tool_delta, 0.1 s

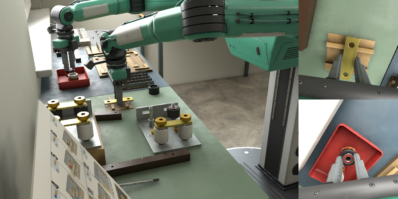R -341 446 1308, 0 100 -1, 47 1 88, 25. L -120 483 1055, 0 100 0, -27 0 96, 25. Base. Camera 504, -1 42 91, 100 3 0

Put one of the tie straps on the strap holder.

R500500500500500500497 L499501500500500500533 B500500500
